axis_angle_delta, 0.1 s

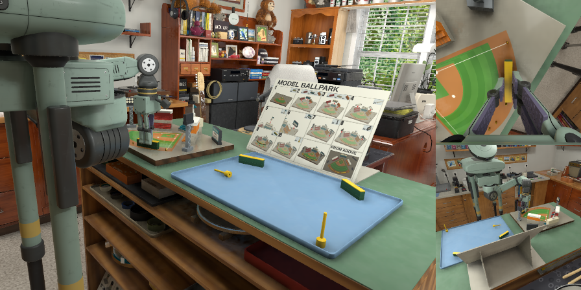R 504 238 55, 0 0 -100, -92 -38 0, 13. Base. Camera -66 -699 349, 67 69 -27, 73 -68 5

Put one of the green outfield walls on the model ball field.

gripper: 3.0
base: 0.0 0.0 0.0
